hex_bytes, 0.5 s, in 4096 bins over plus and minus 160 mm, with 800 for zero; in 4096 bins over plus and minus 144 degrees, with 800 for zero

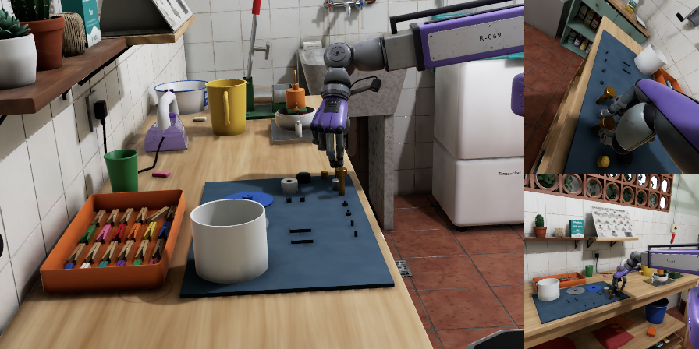R 143 446 1402, 0 100 0, -30 0 -95, 17, tips 15 29 122, 24 61 123, 7 62 123, -8 30 71, -16 30 62. Base. Camera 513, -2 32 95, 100 6 0

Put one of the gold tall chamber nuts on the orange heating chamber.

74F7686937FD7FA80EFAA80C8177F47FE7F47FE8008008008047F87BC7FA8117DC800800800
